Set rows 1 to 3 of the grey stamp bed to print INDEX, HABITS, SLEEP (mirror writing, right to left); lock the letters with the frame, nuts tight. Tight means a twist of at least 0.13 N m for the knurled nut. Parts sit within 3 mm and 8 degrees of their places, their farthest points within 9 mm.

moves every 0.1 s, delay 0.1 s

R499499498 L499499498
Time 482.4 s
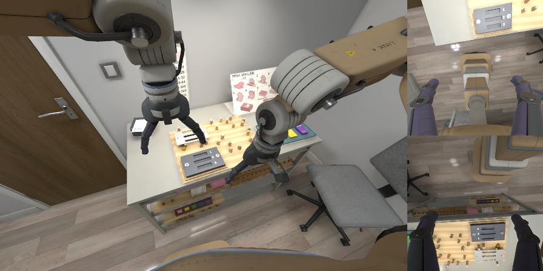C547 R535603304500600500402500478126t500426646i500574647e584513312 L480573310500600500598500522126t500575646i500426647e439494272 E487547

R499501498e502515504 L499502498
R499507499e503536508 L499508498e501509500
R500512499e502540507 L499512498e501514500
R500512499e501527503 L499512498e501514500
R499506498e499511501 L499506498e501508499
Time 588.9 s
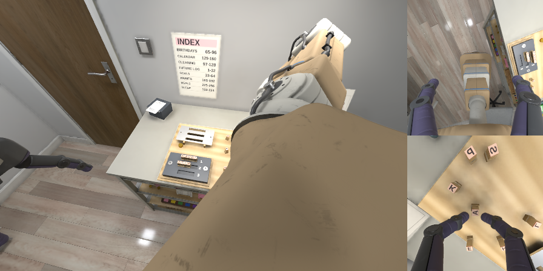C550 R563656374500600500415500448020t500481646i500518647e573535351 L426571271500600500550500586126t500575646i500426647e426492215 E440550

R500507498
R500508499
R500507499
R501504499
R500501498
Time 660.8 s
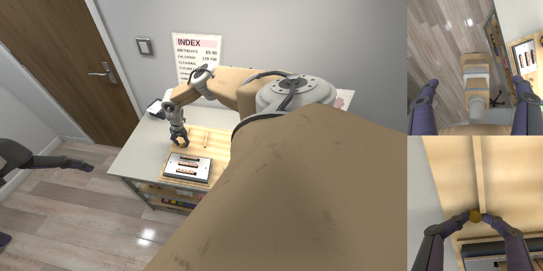C550 R468667372500600500594500466019t500482646i500518646e505560353 L427571271500600500550500586126t500575646i500426647e427493215 E440550

R499484492501490500500
R497473485500477500500
R495466478500464500500
R493473474500456500500e494476503
R493485472500452499500
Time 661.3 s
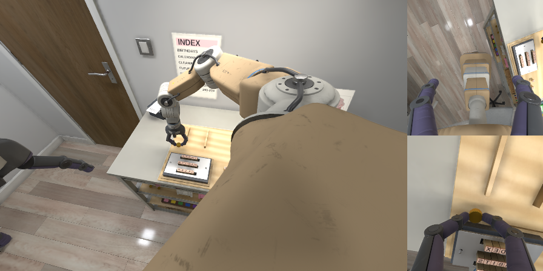C550 R466656365499600501600501508019t500483646i500518647e508551357 L427572271500600500550500586126t500575646i500426647e427493215 E440550

R492493471499450499500
R493498471499451500500
R492500471500449500500e488503494
R492501472500451500500e490508494
R493501472499454500500
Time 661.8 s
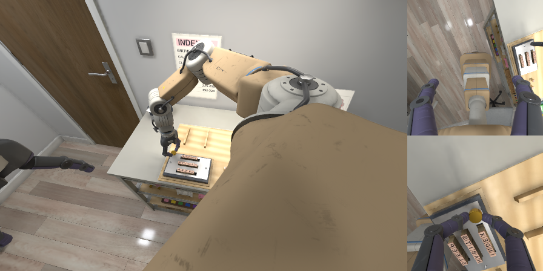C550 R461655350500600501552499585019t500483646i500518647e502547355 L427572271500600500550500586126t500575646i500426647e427493215 E440550

R493500474499457500500
R495499483500471500500
R498499491500485500500
R500499496500494500500
R501499498500498500500
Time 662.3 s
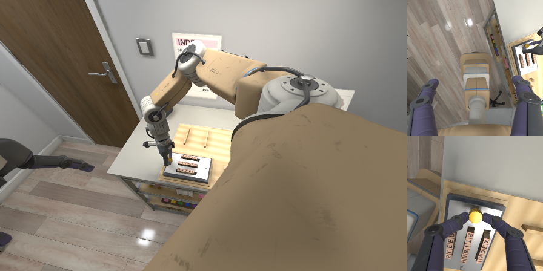C550 R459655341500600500499500600019t500483646i500518647e496547353 L427571271500600500550500586126t500575646i500426647e427493215 E440550

hold
hold
R501499498
R501500498
R501501499
R500502499
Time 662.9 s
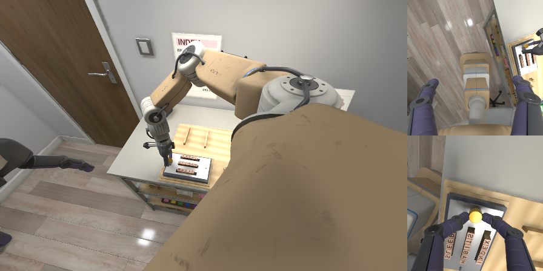C550 R459656341500600500499500600019t500483646i500518647e496547352 L427571271500600500550500586126t500575646i500426647e427493215 E440550

R500502499
R501502499
hold
R501499498
hold
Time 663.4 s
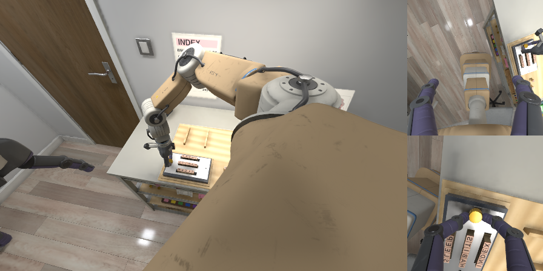C550 R459658341500600500499500600019t500483646i500518647e496548352 L427571271500600500550500586126t500575646i500426647e427493215 E440550

hold
R501499498501508500500
R500499498501519500500
R500498498500535500500
R501498498500548501500
R500499499500554501500
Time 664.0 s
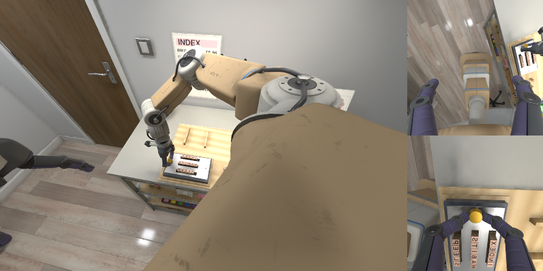C550 R459658341500600500537500593019t500483646i500519647e498551352 L427571271500600500550500586126t500575646i500426647e427493215 E440550

R500499499500555500500
R500499499500555500500
R501499499500556500500
R501498499500555500500
R501499499500555500500
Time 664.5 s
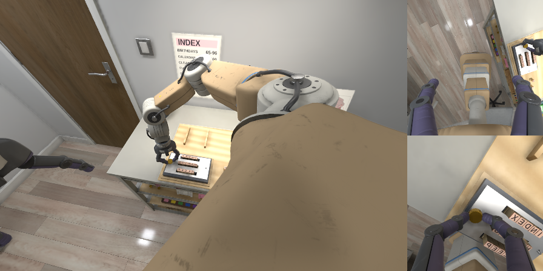C550 R458658341500600500599500516019t500483646i500518647e501557353 L427571271500600500550500586126t500575646i500426647e427493215 E440550

R501499499500556500500
R501498499500556500500
R501498499501555500500e501506498
R501499499501556500500
R501499499500556500500
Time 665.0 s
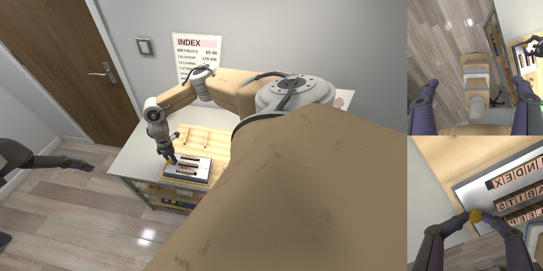C550 R458658342500600500571500430019t500482646i500518647e503560353 L427572271500600500550500586126t500575646i500426647e427493215 E440550

R501498499500556500500
R501499499500555500500
R501499499500555500500
R501498499500556500500
R501498498500556500500
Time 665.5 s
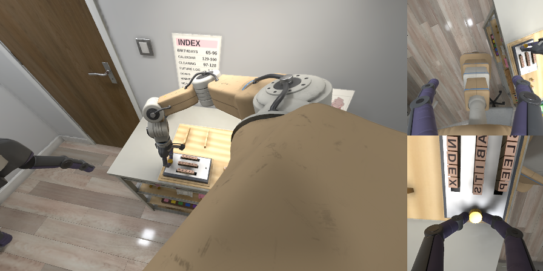C550 R458658342500600500475500403019t500482646i500518647e505565352 L427572271500600500550500586126t500575646i500426647e427493215 E440550

R502499498500556500500e499501499
R501499498500556500500
R501498498500555500500e498499500
R501498498501556500500
R501498498501556500500e498499499
